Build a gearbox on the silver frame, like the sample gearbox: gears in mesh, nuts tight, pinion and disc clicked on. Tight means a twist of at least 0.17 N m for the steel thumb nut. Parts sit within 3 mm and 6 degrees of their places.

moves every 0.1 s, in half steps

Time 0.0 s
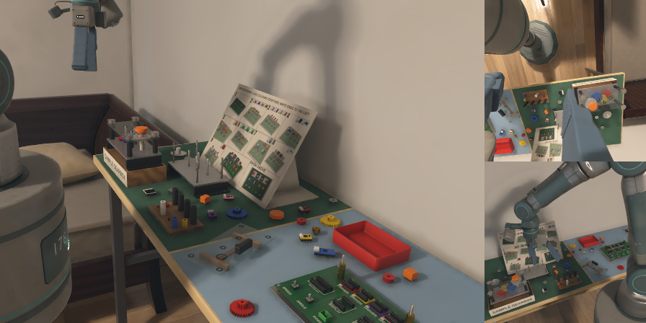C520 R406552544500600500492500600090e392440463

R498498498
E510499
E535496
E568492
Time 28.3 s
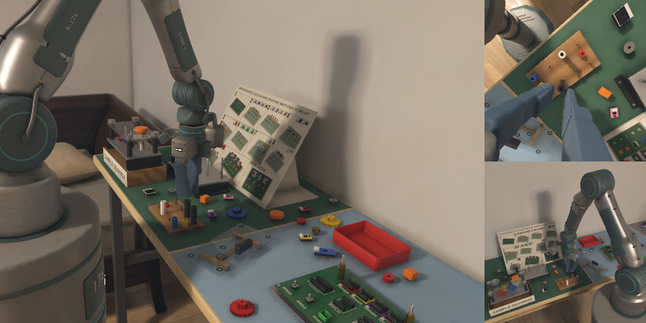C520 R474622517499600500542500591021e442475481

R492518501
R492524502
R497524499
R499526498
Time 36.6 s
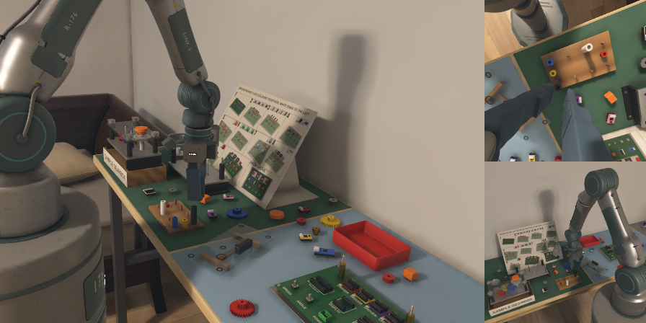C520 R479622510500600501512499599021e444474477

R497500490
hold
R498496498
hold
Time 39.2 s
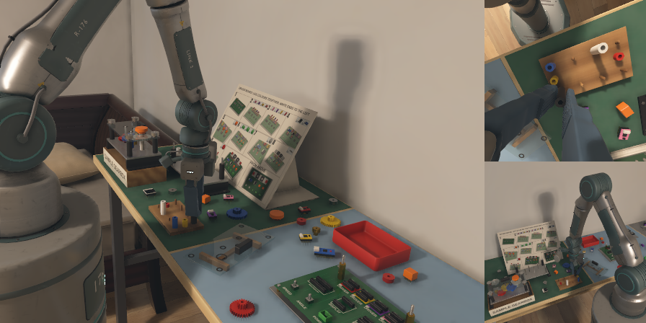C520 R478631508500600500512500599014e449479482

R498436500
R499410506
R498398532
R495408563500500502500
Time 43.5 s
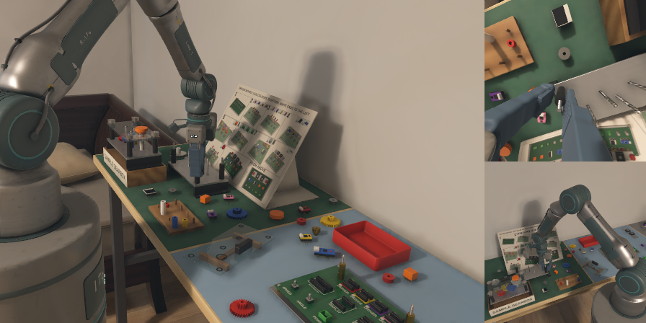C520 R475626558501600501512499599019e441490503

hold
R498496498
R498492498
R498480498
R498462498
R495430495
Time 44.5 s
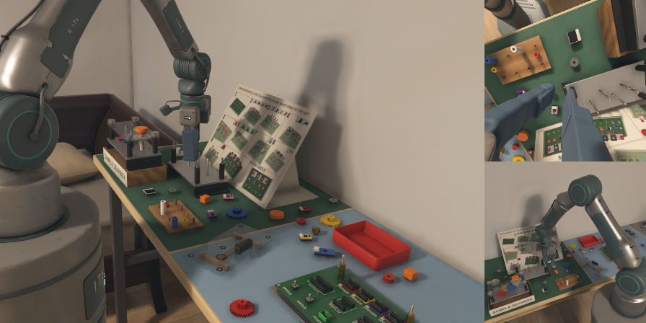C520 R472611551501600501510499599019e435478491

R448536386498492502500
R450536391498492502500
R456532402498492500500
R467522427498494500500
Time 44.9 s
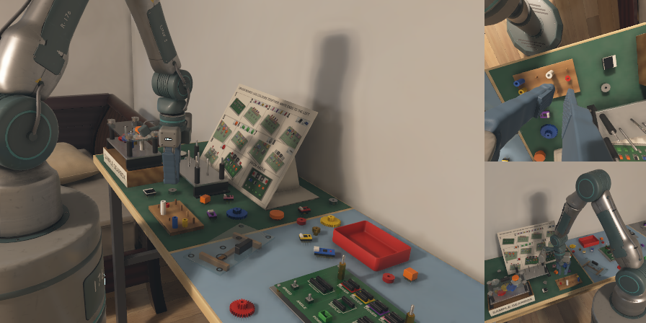C520 R460620526501600501503499600019e433473484

R479512453
R490504478
R496500492
hold
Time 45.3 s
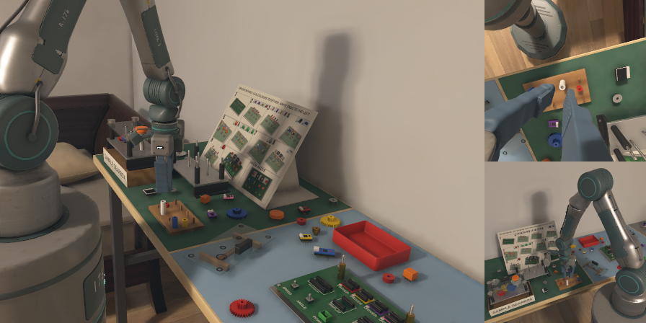C520 R458622520500600500502500600019e433473483

hold
R494510500500498500500
R492526500
R492534500
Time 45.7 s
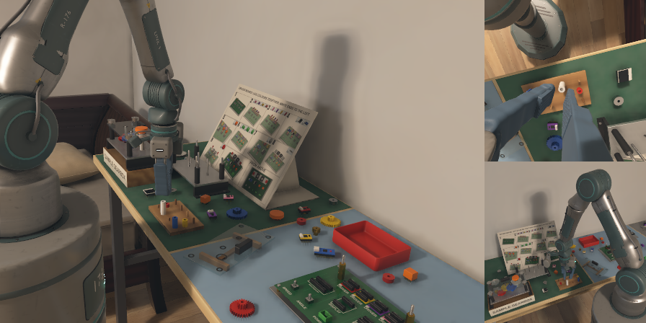C520 R457624520500600500501500600019e434474486

R496534498
R498532498
R498530498
R498526498
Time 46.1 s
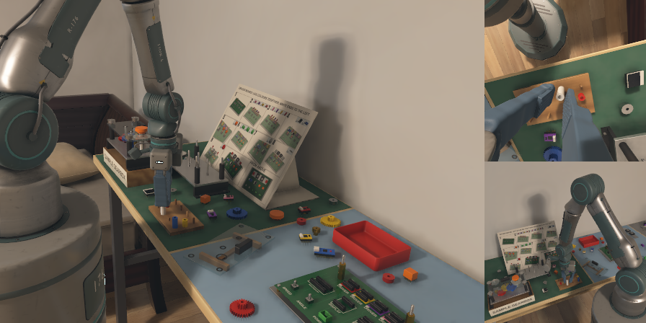C520 R457632520500600499501501600019e437479491

R498520498
R500510498
R500502498
R498498498
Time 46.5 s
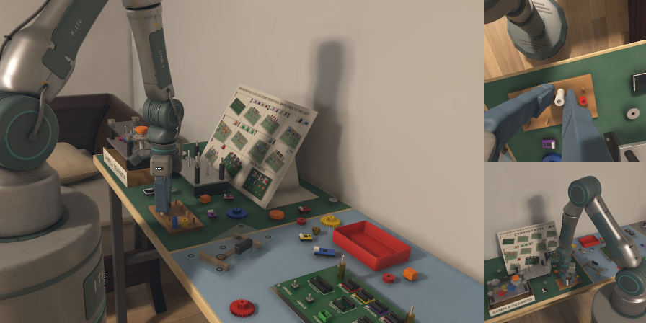C520 R457635520500600500501500600019e438481493

hold
R498498498500500500489
R498498496
hold
R498496496
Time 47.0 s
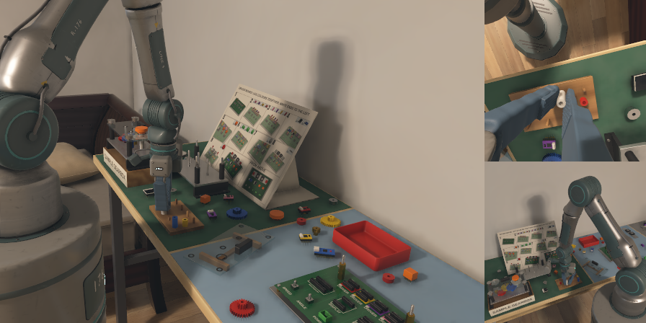C520 R456635520500600500501500600012e438481493

hold
hold
R500496498
R500480498
R500458498
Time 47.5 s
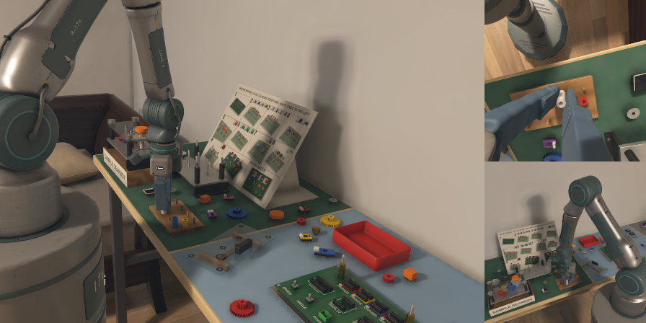C520 R457635520500600499501501600012e438480492

R500422504
R504394514
R518390546
R535406578
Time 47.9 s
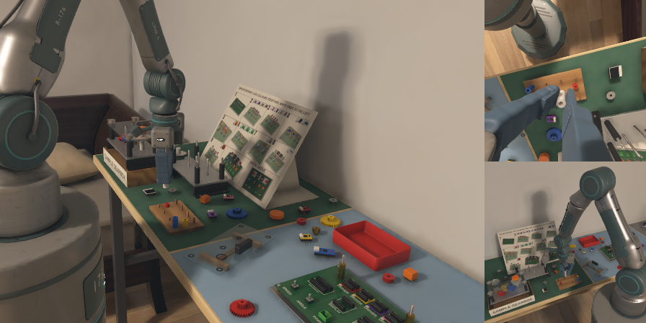C520 R458615524500600500501500600012e430470481

R549442608
R555472622
R557492626
R555498625
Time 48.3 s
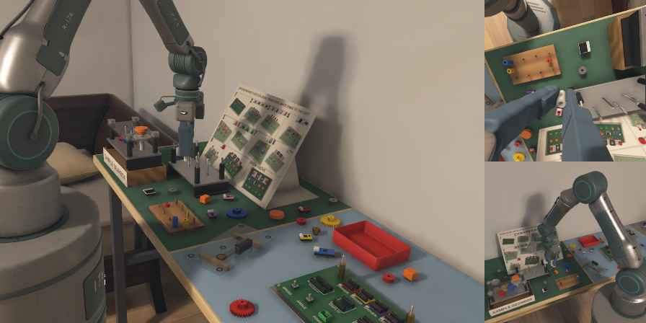C520 R468607545500600498501502600012e434477490

R553510620
R549520610
R537522580
R522516548
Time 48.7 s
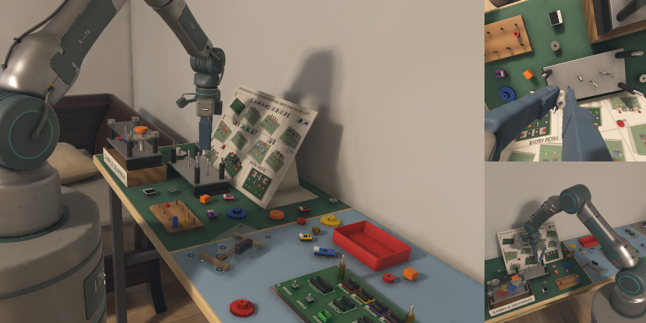C520 R479610569499600498501502600012e440491504

R508506520
R500500506
hold
R498500498502500500500
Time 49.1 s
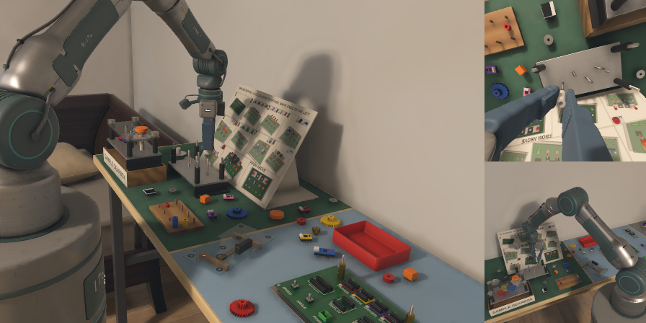C520 R481612573500600500501500600012e441493505

R500498498
hold
hold
R498498498
R498500498
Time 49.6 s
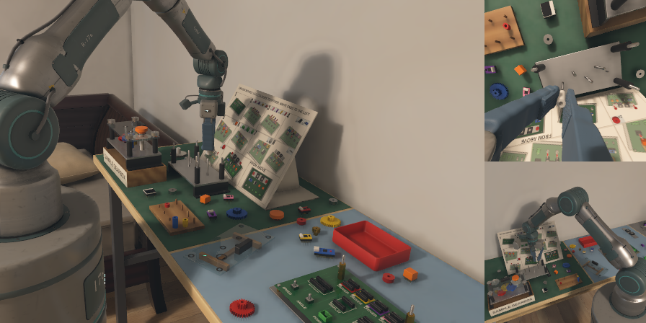C520 R481612573500600500501500600012e441493505

R496504498
R496506496502502500500
R496506496
R498506496502500502500
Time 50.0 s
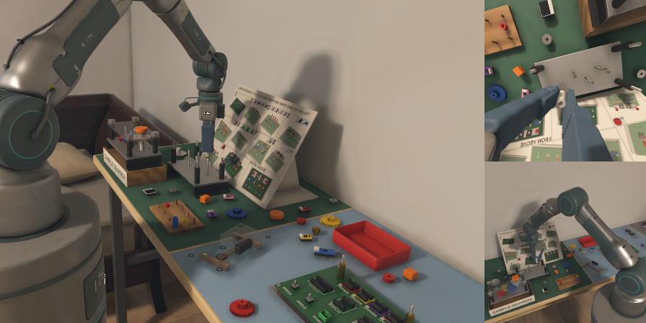C520 R481614573500600501502499600012e441493505

R498508498
R500508498
R498508498
hold
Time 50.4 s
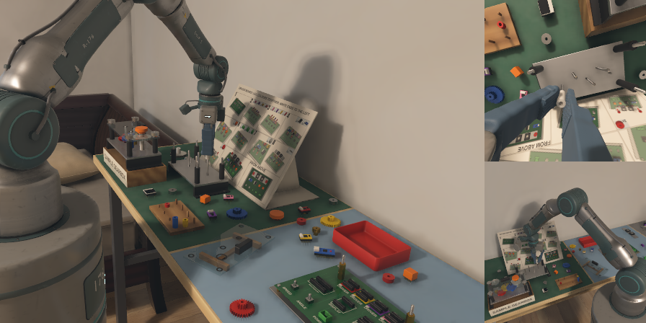C520 R481616573499600501502499600012e442494506

R498500498
R498498498
hold
hold
R498512498
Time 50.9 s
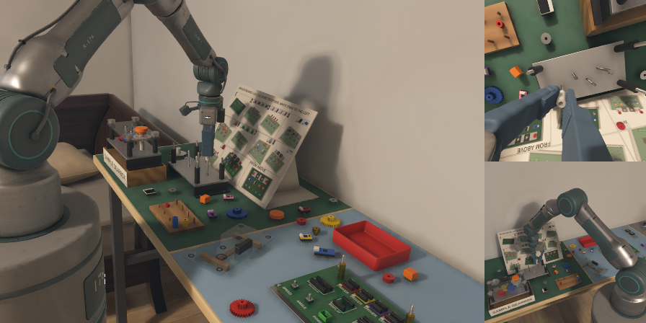C520 R481617573499600501502499600012e442494506

R498530498
R498544496
R498546496
R498538498500500498500
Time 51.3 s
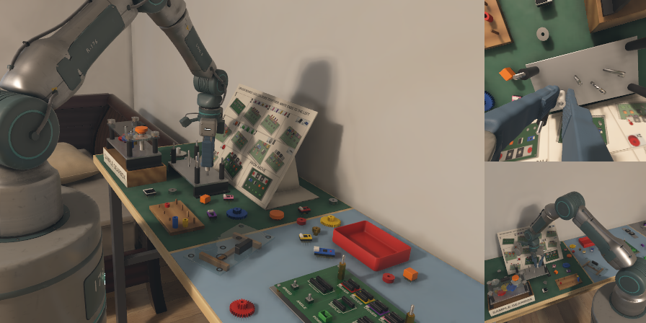C520 R481626573499600501502499600012e444499509

R498526498
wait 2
R498496498
hold
R498498498500500500514
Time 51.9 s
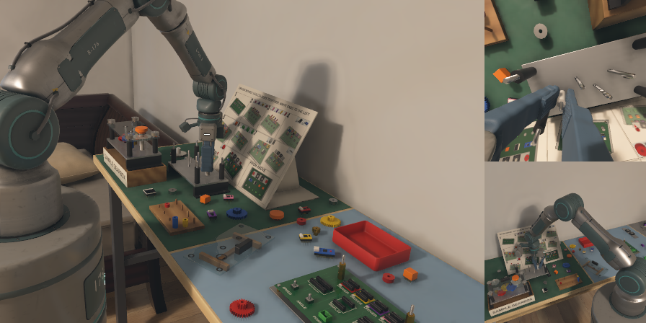C520 R481629573499600501502499600012e445501510

R498498498500500500507
hold
hold
hold
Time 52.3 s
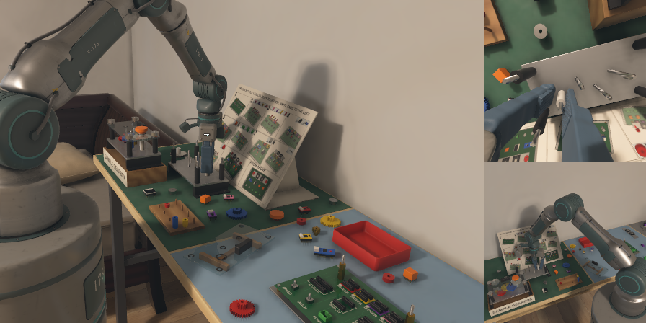C520 R481629573499600501502499600019e445501510

R498494498
R498492500
R498478500
R498458498
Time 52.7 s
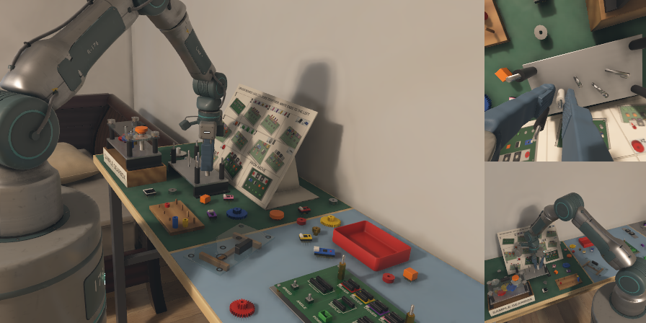C520 R481626573499600501502499600019e444500510

R498424496
R498402486
R489422446500492500500
R481462402500482500500
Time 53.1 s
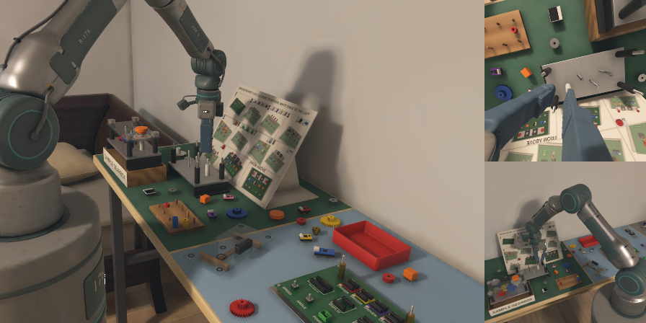C520 R480611566500600501498499600019e441489502

R475498378500478500500
R472516371498478500500
R472526369498478500500
R471526367498478500500
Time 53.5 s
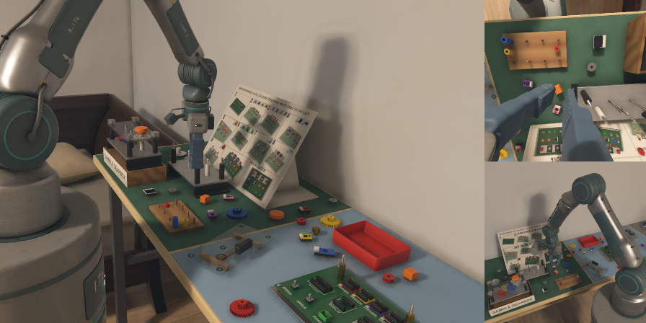C520 R474614539500600502481498598019e438478489

R472524367498478500500
R473524369498478500500
R473524375496480499500
R474522386496482499500
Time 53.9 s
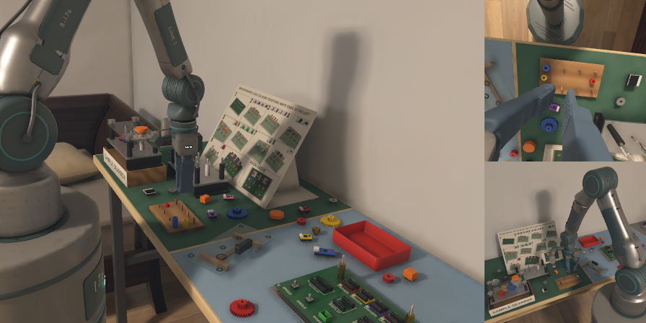C520 R469620513500600501466499594019e438472479

R482514416498486499500
R489508444497490501500
R494502474
R497500492
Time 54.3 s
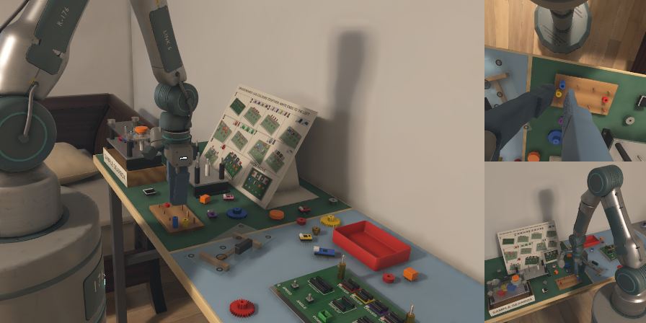C520 R467622503500600500461500592019e438471474

hold
hold
R496510498
R494524498
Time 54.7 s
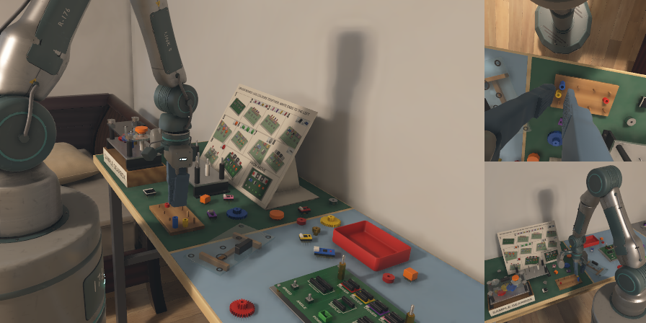C520 R466623503500600500461500592019e439471475

R494534498
R494536498501500498500
R496534498
R498528499
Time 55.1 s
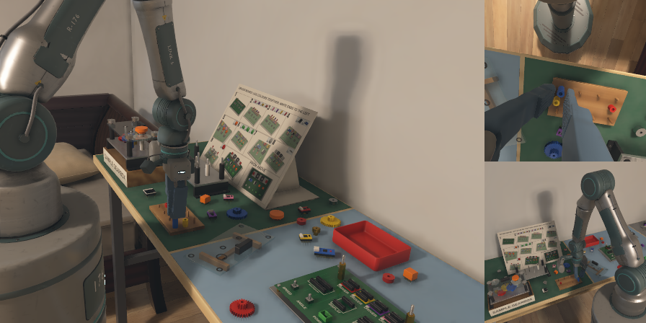C520 R466631503500600500461500592019e444476481

R498526499
R499524497
R499522497
R499516497
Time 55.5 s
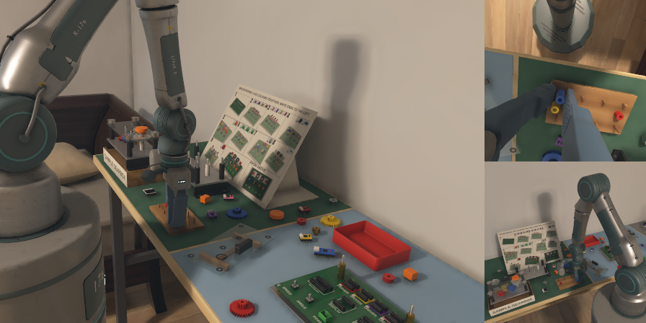C520 R466637503500600500461500592019e447480484

R498508499
hold
hold
hold
R500498496500500500490
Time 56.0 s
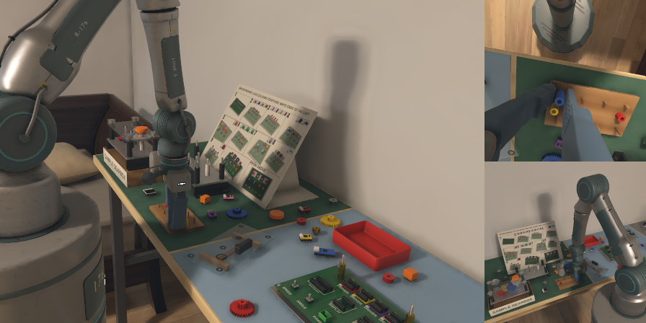C520 R466637503500600500461500592019e448481485

hold
R500498496
hold
hold
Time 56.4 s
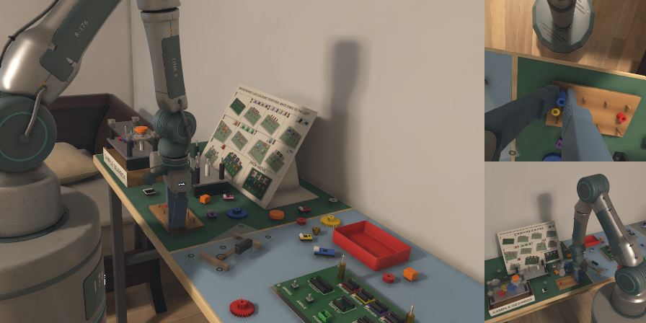C520 R466637502500600500461500592012e448481485

R499494497500500500496
R499480497
R498460499
R499426506
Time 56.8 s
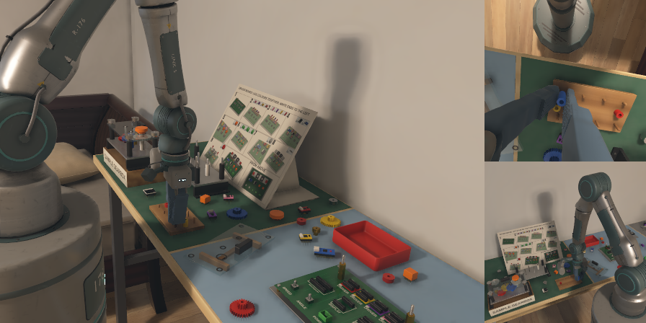C520 R466634502500600500461500592012e446478482

R499400522500502500500
R502406560500506500500
R506428598499510502500
R509448625499510502500
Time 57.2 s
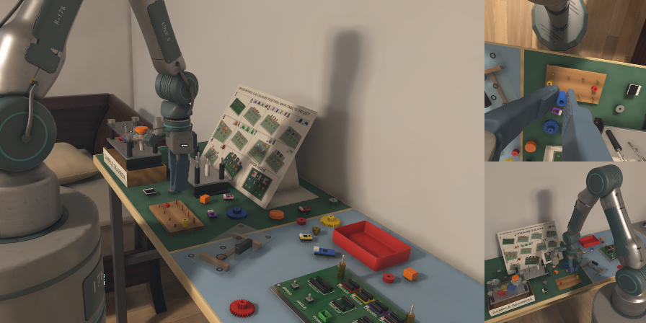C520 R467617511501600500463500593012e434470476

R511458633502510501500
R509470633502510501500
R510484632504512501500
R510500633504512501500
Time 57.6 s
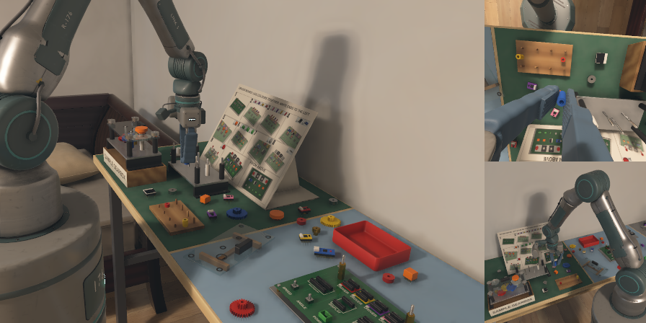C520 R470609542500600499472501596012e434476488

R508512634502510501500
R508518629502510499500
R509518618502510499500
R507512586
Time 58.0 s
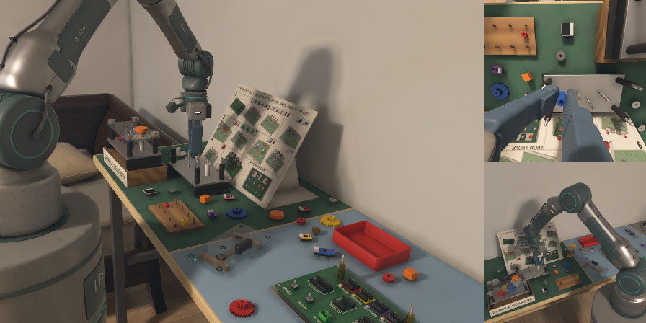C520 R472612567500600499479501598012e437489504

R503508554504504501500
R501502523
hold
hold
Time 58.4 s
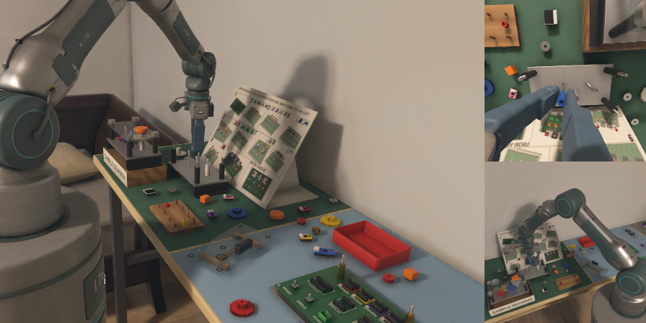C520 R473614577499600500481500598012e438493508

R498498498
hold
R498502500
R498504500
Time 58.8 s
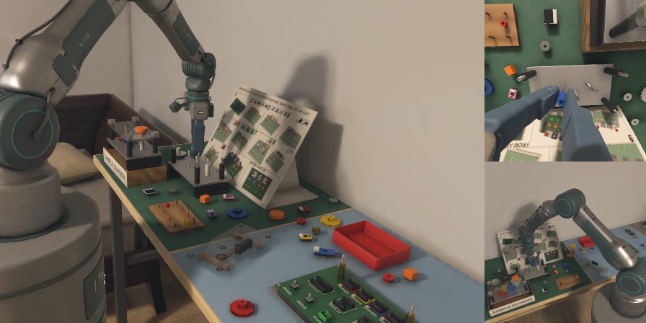C520 R473615577499600500481500598012e438494508

R498506500502498498500
R498506500
R496508499502500500500
R498508500
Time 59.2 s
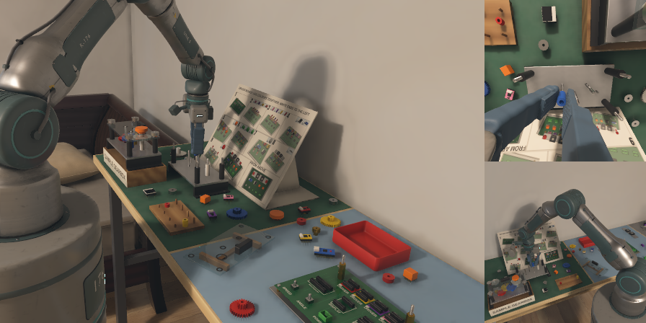C520 R472617577499600501481499598012e438494508

R498508498
R498508498
hold
hold
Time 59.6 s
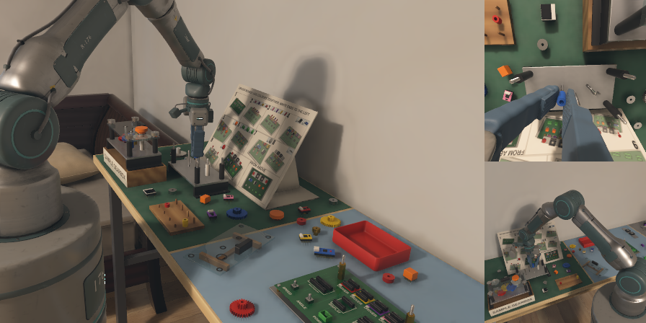C520 R472619577499600501481499598012e438495509

hold
R498512498
R500530498
R500544498
R500544498502500498500
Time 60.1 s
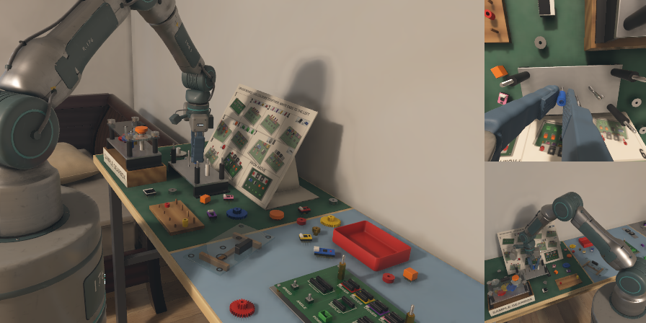C520 R473624577499600501481499598012e439498511

R498536498
R498524498
R498512498
hold
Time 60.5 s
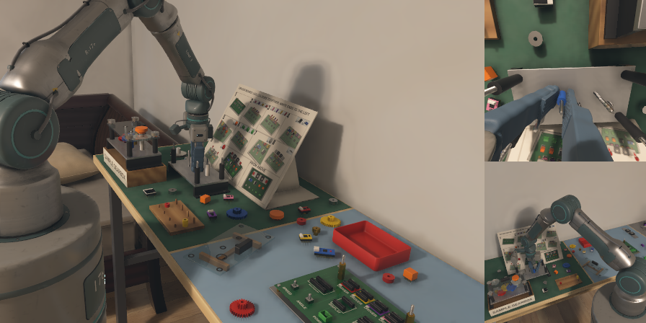C520 R473631577500600502481498598012e440502513

hold
hold
hold
R498496498500500500514
R498496498500500500507
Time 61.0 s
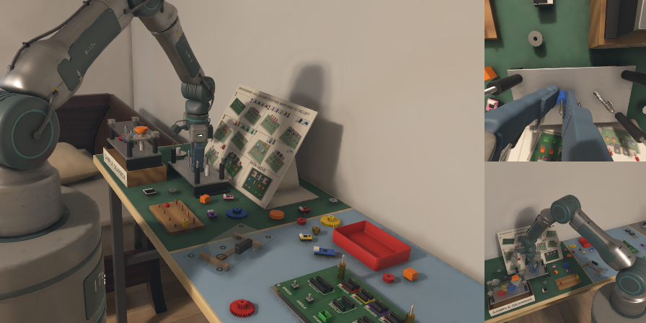C520 R473631577500600502481498598012e440501513

hold
hold
hold
hold
hold
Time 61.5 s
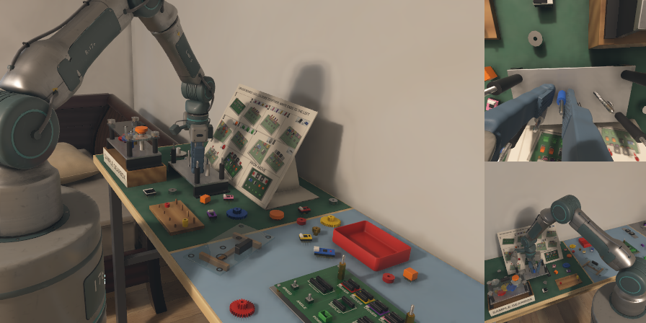C520 R473631577500600502481498598019e440501513

R498496500
R498492500
R498478500
R498458498
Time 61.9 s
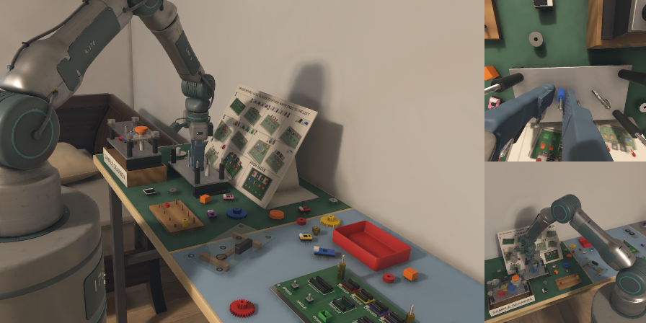C520 R473628578500600502481498598019e440501513

R497422493
R497400483
R500414441500496500500
R501450396498492502500
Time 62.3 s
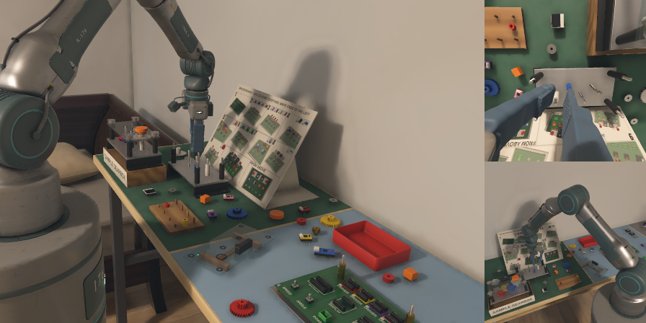C520 R473611569500600502479498598019e437489504

R499480369498490502500
R499492362498488500500
R498498359498488500500
R499500361496490499500
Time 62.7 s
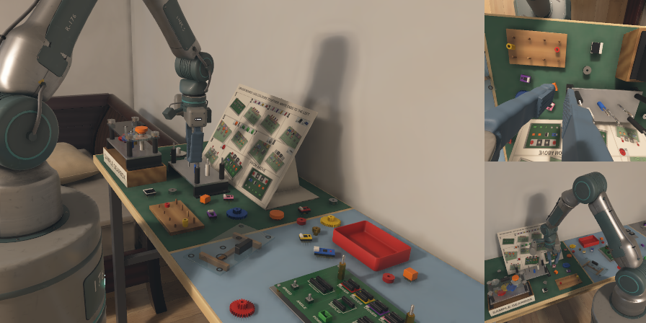C520 R473610541500600502471498596019e436477488

R498510360496490501500
R499522363496488501500
R499536373498488499500
R498546390498490499500
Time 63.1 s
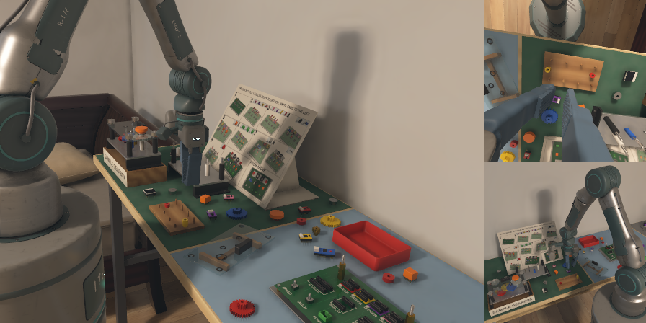C520 R473616514500600501463499593019e437471476

R499542420496494499500
R499530450496496498500
R499514478
hold
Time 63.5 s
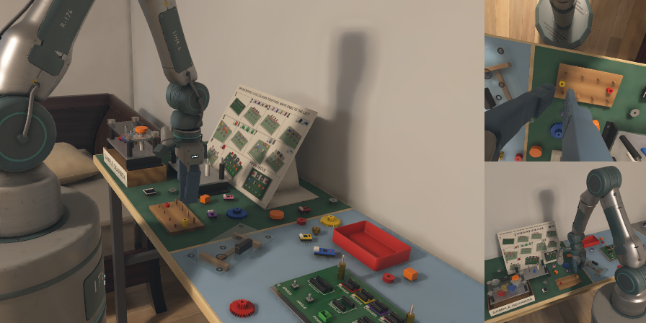C520 R473621505500600500461500592019e441472475

R499498497
hold
hold
hold
R494516498
